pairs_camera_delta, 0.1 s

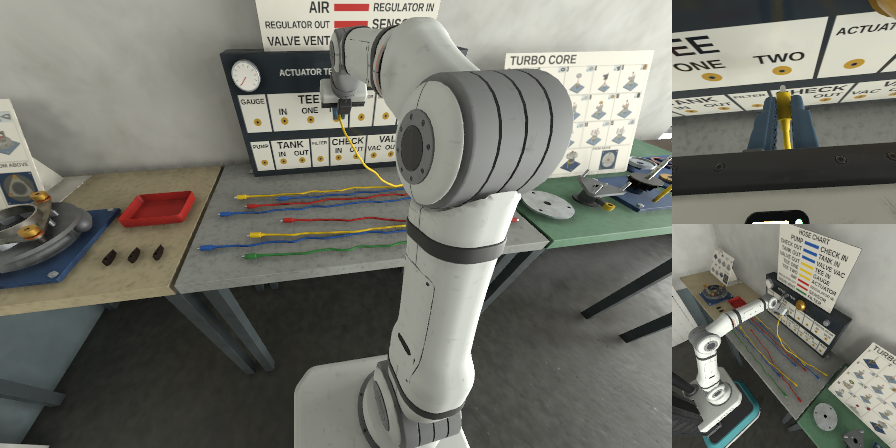R 9 -320 653, -9 6 99, 99 -9 9, 12. Base. Camera 1278, 0 -72 -69

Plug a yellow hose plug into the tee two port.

position x=+0 y=+2 z=+6 grip=-12
